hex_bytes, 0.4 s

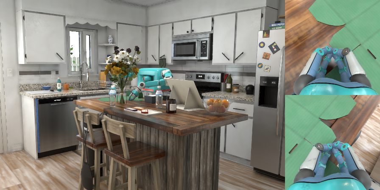R -389 395 3120, -19 75 -63, -57 44 70, 0, tips 0 -4 121, 6 0 122, 0 4 121, -6 0 121. L -141 395 2811, -67 74 -4, -55 -47 69, 0, tips 0 5 121, 6 0 121, 0 -5 122, -5 0 121. Base. Camera 1340, 0 12 99, 100 0 0

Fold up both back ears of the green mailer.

8087F87EF82880882BFFF8007A587285A8008B48008648AB7AA8008AB8118027E77DE8077EDFFF800800800800800800800800800800800800800800800
